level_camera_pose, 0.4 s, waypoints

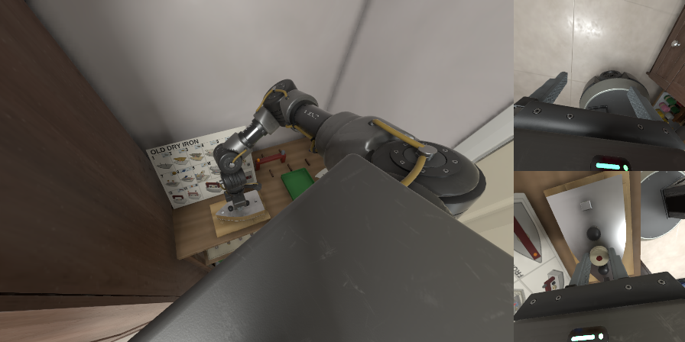R -79 717 330, 0 100 0, 34 0 -94, 33. L -277 1039 -444, 0 100 0, -32 0 95, 110. Base. Head -40 55. Camera 1608, 0 82 57, 100 0 0
R480679332500600500534500406033 L431760139500600500468500595110 B500500500 E500500

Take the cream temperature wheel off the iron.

R485672337500600500523500403020 E501500
